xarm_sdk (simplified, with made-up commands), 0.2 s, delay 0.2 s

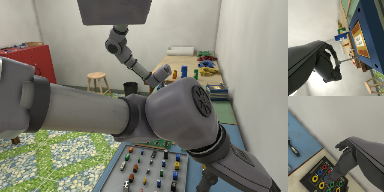R 219 -351 1000, 0 0 -100, 100 0 0, 96, tips 15 -12 123, 26 105 124, 5 106 125, -16 106 122, -40 102 103. L 163 675 929, -43 84 -33, -86 -49 -15, 14, tips 15 -26 109, 23 -65 109, 5 -44 67, -12 -42 59, -27 -39 54. Base. Camera 69 -598 1316, -2 92 -40, 100 1 -2
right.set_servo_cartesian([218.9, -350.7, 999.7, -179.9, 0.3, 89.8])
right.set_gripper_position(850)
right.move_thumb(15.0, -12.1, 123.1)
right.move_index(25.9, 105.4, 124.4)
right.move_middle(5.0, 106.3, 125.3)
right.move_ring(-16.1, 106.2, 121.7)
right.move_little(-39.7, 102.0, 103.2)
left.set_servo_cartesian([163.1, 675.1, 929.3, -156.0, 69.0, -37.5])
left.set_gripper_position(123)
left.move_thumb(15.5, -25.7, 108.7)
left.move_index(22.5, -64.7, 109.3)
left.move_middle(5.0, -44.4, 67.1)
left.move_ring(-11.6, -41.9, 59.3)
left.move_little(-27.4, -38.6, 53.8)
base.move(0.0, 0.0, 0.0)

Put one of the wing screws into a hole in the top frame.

right.set_servo_cartesian([218.9, -350.6, 999.7, -179.9, 0.2, 89.8])
right.move_thumb(15.0, -12.0, 123.1)
left.set_servo_cartesian([163.8, 675.1, 922.3, -155.5, 70.1, -37.1])
left.set_gripper_position(0)
left.move_thumb(16.5, -31.7, 106.7)
left.move_index(22.5, -60.7, 108.3)
left.move_middle(5.0, -44.4, 66.1)
left.move_ring(-11.8, -41.8, 59.4)
left.move_little(-27.6, -38.5, 53.9)
base.move(0.0, 0.2, 0.0)
